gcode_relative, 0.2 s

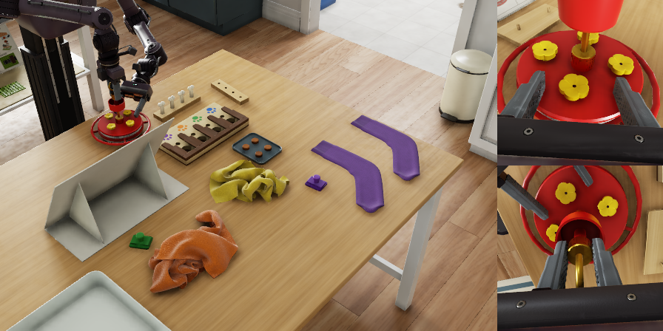R 454 -87 961, 0 0 -100, 99 -16 0, 25. L 438 -42 857, 35 -86 -37, -93 -38 0, 72. Base. Camera 1961 -1112 2112, -50 58 -64, 76 65 0

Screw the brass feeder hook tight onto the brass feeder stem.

T1 G91 G1 X0.3 Y0.2 Z-0.3 A0.0 B0.0 C-23.2 S0.5
